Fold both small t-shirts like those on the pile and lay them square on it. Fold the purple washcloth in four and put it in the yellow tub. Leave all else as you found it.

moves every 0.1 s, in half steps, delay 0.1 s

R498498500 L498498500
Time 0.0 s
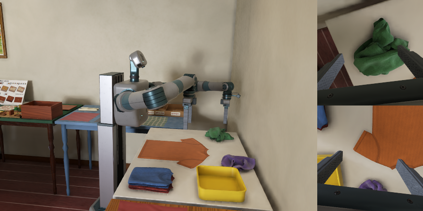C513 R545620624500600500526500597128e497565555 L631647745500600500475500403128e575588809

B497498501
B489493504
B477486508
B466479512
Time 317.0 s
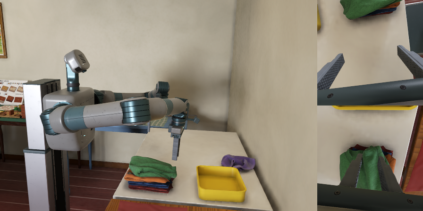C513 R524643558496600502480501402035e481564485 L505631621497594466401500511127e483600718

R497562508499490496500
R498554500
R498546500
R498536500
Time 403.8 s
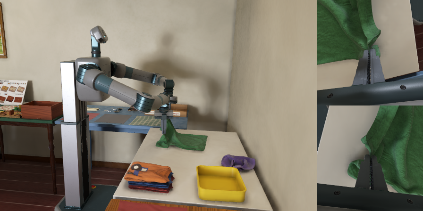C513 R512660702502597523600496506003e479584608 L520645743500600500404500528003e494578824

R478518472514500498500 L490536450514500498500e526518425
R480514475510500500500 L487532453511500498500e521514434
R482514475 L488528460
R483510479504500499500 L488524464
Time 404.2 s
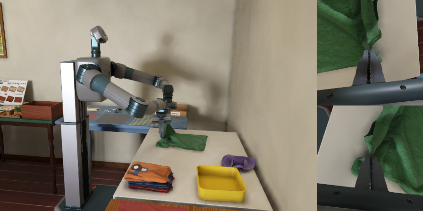C513 R508664697504594533600494506003e471588598 L519652734501599510404498527003e499581810

R488508486 L492516476
hold
L498500500500500500500
R498498502
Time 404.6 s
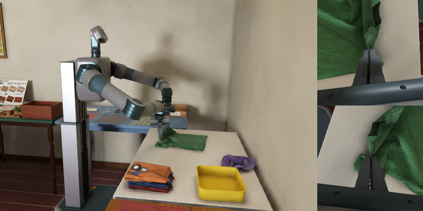C513 R506666694504594535600493506003e468589595 L517656729502599512404498527003e500583805

L498498502
hold
hold
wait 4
R490498500496502499500 L489502506496500497500
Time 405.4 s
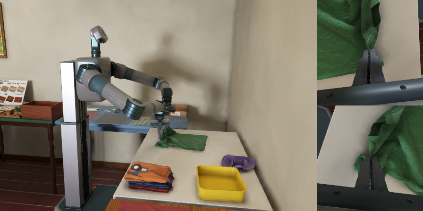C513 R506666694504594535600494506003e468589595 L517656729501599512404498527003e500583804

R480498501492502497500 L478508513493498495500
R469500503489504494500 L464512521487498492500
R465500503487504492500 L460516524485496492500
R463502504487504490500 L455518527485496490500
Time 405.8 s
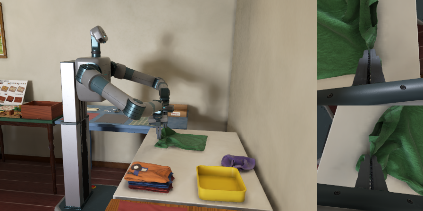C513 R503666695507595530600492504003e469589595 L514657731505600507404503526003e499584809

R463504502488504488500 L453522527484496487500
R462506500488506488500 L451524527484498487500
R462508500488506486500 L449526526484498485500
R461508502488506486500 L449528526484498485500
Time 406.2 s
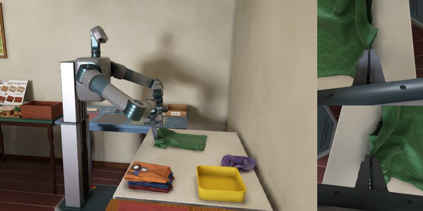C513 R497667695514596523599485502003e469591597 L506661736512599498404512524003e492589820

R461512502488506484500e503522519 L449530526484498483500
R465512503491506482500 L452530523484498483500
R467516501493504481500 L454532519487498482500
R469518503493504481500 L457534513489498482500
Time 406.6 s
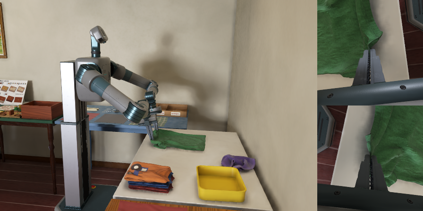C513 R491669695524596516597475500003e469595600 L498667740522597489405524521003e483594831

R469522501495504481500 L460534510491500480500
R473522502495504481500 L467532507491500482500
R478524500497504483500 L471528505493500483500
L481518503
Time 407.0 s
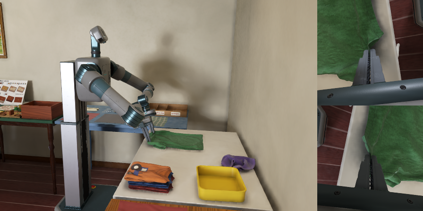C513 R486673696535593513594465499003e467602603 L491673742532593483408535519003e475601837

R492508501
R498500500500500498500
hold
hold
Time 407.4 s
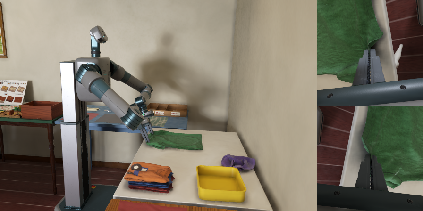C513 R485674696538592512592461498003e465605604 L490675742536592482410539518003e472604838

hold
R498496500500500500511 L498496500500500500511
R498496500500500500525 L498496500500500500525
R498494500 L498494498
R498494500 L498494500
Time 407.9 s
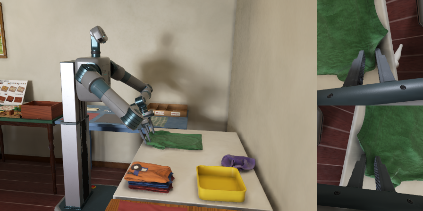C513 R485674696539592512592461499028e465605604 L490674742535592482410538518028e472604838

R496486499 L496486499
R494478499 L493476503
R492468497 L493466505
R495464495500502500500 L497462508500498500500
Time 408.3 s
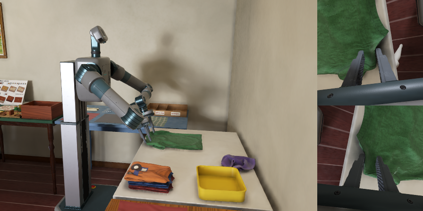C513 R484672696539592512592461499028e466605604 L490672742535592482410538518028e472603839

R500460490501510504500 L502458512499490504500e514472504
R504458486501518508503 L509456518501482508503
R511458482502526512500 L517456523500472512500
R516460478501532516500e515474496 L522460526502468514500
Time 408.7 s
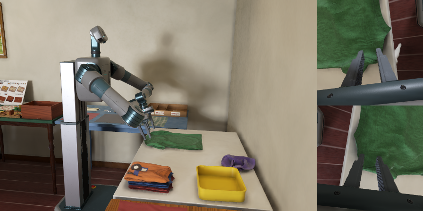C513 R484666694537592511593463494029e467602603 L490666745534592483408537514031e474599840

R521462473503536517500e513470494 L528464531501464518500
R525462472503538519500 L533466532501462518500
R527466470503540519500 L537468532501462518500
R531470469503540519500 L537470532499462518500
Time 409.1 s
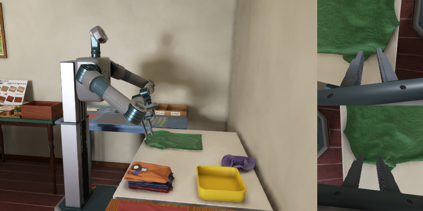C513 R488659690529595506593473475031e469597602 L495659750528596490404527495031e476594841

R534474467503540519500 L539474533499462518500
R536478467503538519503 L539476533499460518503
R535480469501538516500 L539480533501462518500
R535484471501536516504 L540484531501464516500
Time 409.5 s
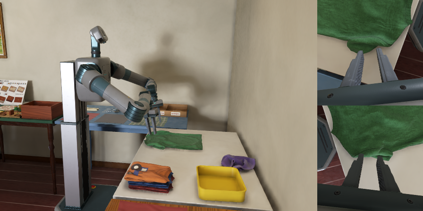C513 R494655685519598502587484453031e470594600 L502655755518598495405516472033e477589842

R535486471501534516500 L540486529501466516500
R533490473502532514500 L538490528502466514500
R530492474502530514500 L534492526500468514500
R528498478502528512500 L531498523500472512500
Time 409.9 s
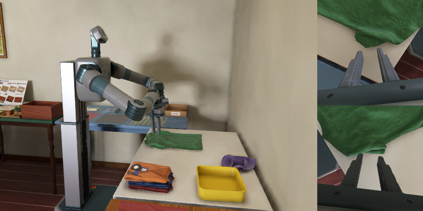C513 R500652680509600500576493435035e470591599 L509653761509600499412507453034e478586843

R523502481502526511500 L525502518500476510503
R517508484503522509500 L520508515501480508500
R508508489501514506500 L511508508501486506500
R503504494
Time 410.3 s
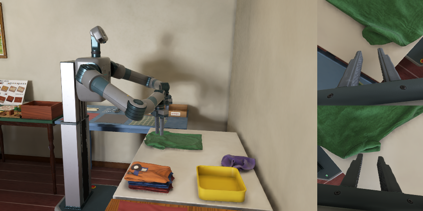C513 R505653677501600500565499424035e470591599 L514653764502600500420501440037e479586842

hold
hold
hold
hold
hold
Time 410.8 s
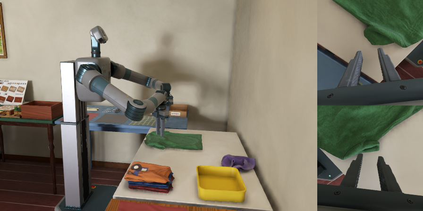C513 R505654676500600500563500422035e470592599 L515654765500600500422500437037e479586842

R499510496500496500500 L499508494500492500500
R497522493500490500500 L500522488500482500500
R498538489500484500500 L501536482500472500500
R498546489500480498497 L501546478500464500500
R500552490500478498500 L501550478500460500500
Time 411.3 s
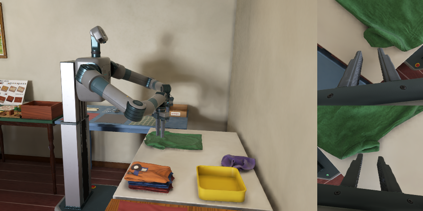C513 R505657675500600500566500425035e469593598 L515657763500600500428500431037e479589840

R499554492500476500500 L501554478500458500497e502534476
R501554494500476500500 L501554480500460498500e500532478
R502552498500478500500 L501554484500460498500
R503546505500480498500 L500548490500464498500
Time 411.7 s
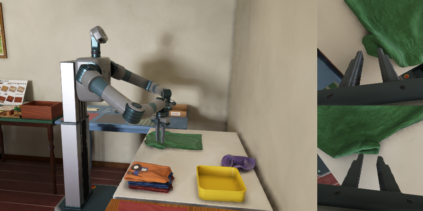C513 R506666674500600500576500435032e467596598 L516666759500600500447500415034e479594836

R503536507500484498497 L499540492500470500500
R501522506500490498497 L499524496
R500510502 L498512498500492500500
R500502500500498500500
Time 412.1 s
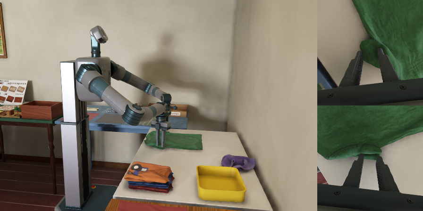C513 R506674675500600500582500443029e467598599 L516674758500600500463500407034e478599834

R498498500 L498498500
R498498500
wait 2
R496508497 L498506498
R493518493 L496516497
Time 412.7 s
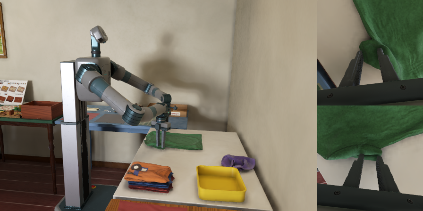C513 R506674675500600500583500444029e467598600 L516675758500600500464500407034e478599834

R493522493 L496520497
R493520493 L496518497
R495514495 L496510497
R495510495500500500494 L496508497500500498490
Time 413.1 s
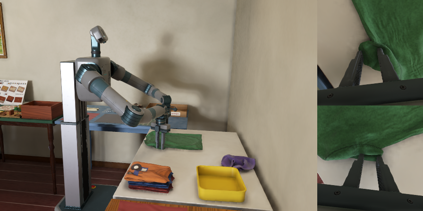C513 R506677674500600500583500444029e466600599 L516677758500600500464500407034e478601833

L496508497
R496506497500500500490 L496508497500500500500
R496506497500500500495 L496508497500500500497
R498506500498500500497 L496508497500500500490
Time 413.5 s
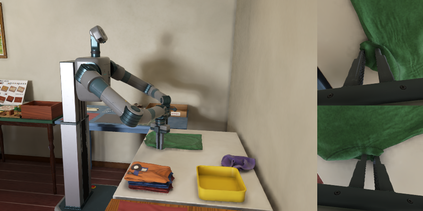C513 R505678674500600501583500444016e465600599 L515678757500600500464500407024e478601833

R496506499 L496508497
R496504499498500500495 L496508497502500500496
hold
R496506499500500500497 L496506497502500500495
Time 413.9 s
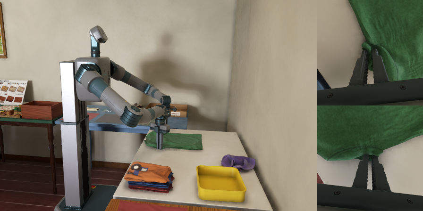C513 R505678674500600501583500444009e465600599 L515678756500600499464499407011e478601833

L496506497
L496506497500500498500
R496504501 L497506495
hold
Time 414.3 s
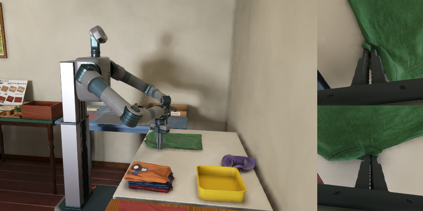C513 R505678674501600501583500444003e465600599 L515678756500600500464500407006e478602832

L497506495500500500490
hold
hold
L496506499
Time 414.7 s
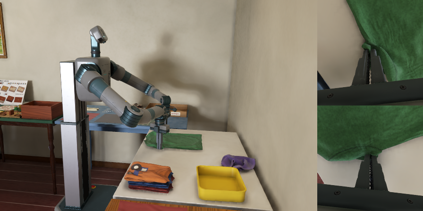C513 R505678674501600501583500444003e465601599 L515678755500600500464500407005e478602832

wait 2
R496500499498492502500 L496502501500502500500
R496494497498482502500 L495496505500504500500
R497488493500470500500 L492490511500506500500
R497482491500464500495 L490484515500506500500
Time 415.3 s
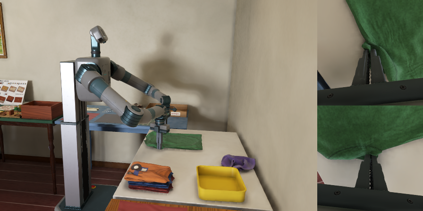C513 R505677674500600500586500449003e465600599 L515677756500600500463500407005e478602832

R500478488500460500500 L487482520500506500500
R502478486500458500500 L484482522500508500500
R507482483500456500500 L482488525500508500500
R507486481500456500500 L482492525500508500500
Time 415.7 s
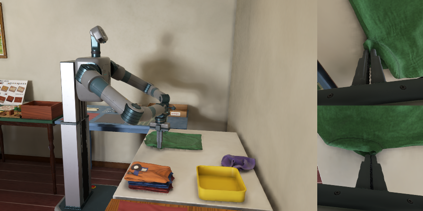C513 R505674672500600500596500471002e466596597 L513675759500600500459500409005e477600835

R507494479500458500500 L482496523500508500500
R507498479500460500500 L484498524500508500500
R504504485500464500500 L485502518500508500500
R504508490500470500500 L488506514
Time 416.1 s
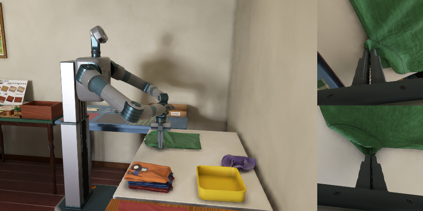C513 R507673668500600500600500496002e466593594 L510674763500600499455500411005e474598840

L491506509
R501504496500490500500
hold
R498498498
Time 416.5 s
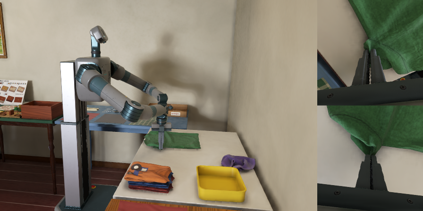C513 R507674667500600500600500507002e466592594 L509675765500600499453500412005e473598842

hold
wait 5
R500496500500498498500 L504494499500508500500
R504494501500494498500 L512490500500514500500
R508492499500488500500 L520486499500522500500
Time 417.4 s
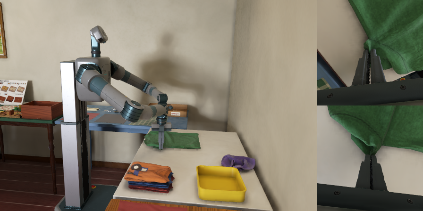C513 R507674667500600501600500507002e466592594 L509675765500600499453500412005e473598841

R512492500500486500500 L524488500500526500500
R516494501500484500500 L529490498500530498500
R518498501500484500500 L533494497500532498500
R518502503500482500500 L533500495500532498500
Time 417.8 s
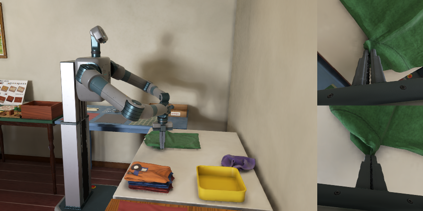C513 R509673667500600501599500514002e467591594 L513673765500600499440499420005e475596840

R516504503500482500500 L533504493500532500500
R514506502500482498500 L532508493502532500500
R514506502500484498500 L528510490500530498500
R510508502500486498500 L520510489500526498500e519494481
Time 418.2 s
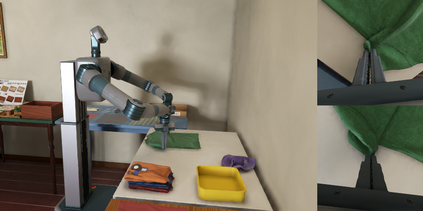C513 R513674668500600501597500525002e469590596 L519674764500600500426500432005e478595838

R508506503500488500500 L516510490500522498500e515496484
R504504503
hold
hold
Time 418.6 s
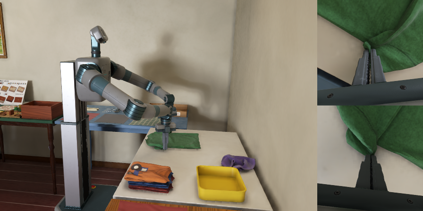C513 R514675668500600501595500532002e470590597 L523676762500600500418500443005e480594835

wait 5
L498498500500502500500
L498498500500500500500
R492500501500506500500 L494498501500496500500
R487500504500512500500 L488498502500488500500
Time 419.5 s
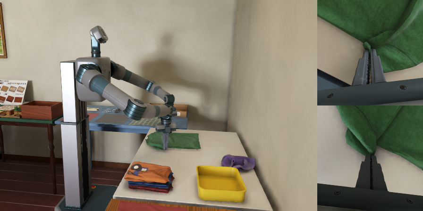C513 R515676668500600501595500532002e470590597 L523676762500600500417500444005e480594835

R481500505500518500500 L479500505500482500500
R477500506500522500500 L475500506500478500500
R472500508500524500500 L472500508500476500500
R472500508500524500500 L470500507500476500500
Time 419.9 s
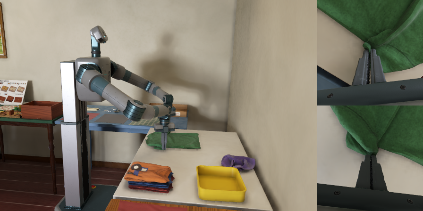C513 R512676669500600501598500522002e469591597 L520676763500600500424500435005e479595836

R477500506500524500500 L472500508500476500500
R481500505500520500500 L477500506500480500500
R487500504500514500500 L485500504500486500500
R492498501
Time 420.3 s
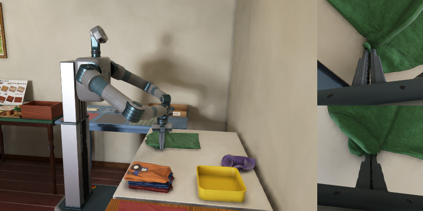C513 R508676670500600500600500508002e467593597 L516677764501600500433500426005e476596839

hold
L498498500
hold
R498498500500500500510
R498498500500500500509
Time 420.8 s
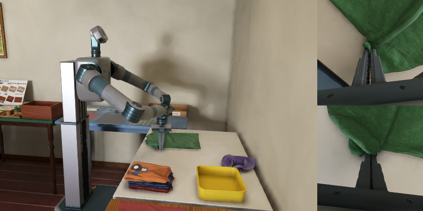C513 R507676670500600500600500507002e467594596 L515677764500600500434500425005e476597839

R498496500500500500520
R498494500
hold
R498488500
